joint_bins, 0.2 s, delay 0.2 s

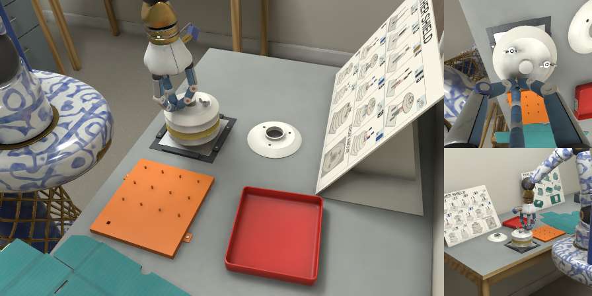R joints 30 15 56 127 -18 46 78, 382 118 106, 1 -1 -100, 76 -65 1, 5, tips 0 -11 145, 8 4 145, -12 2 146. Torso joints 526. Base. Camera 729 -473 614, -28 67 -69, 94 34 -6

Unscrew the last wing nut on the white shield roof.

141 140 147 126 113 135 53 0 128 130 127 126 127 126 130 127 126 128 128 128 128
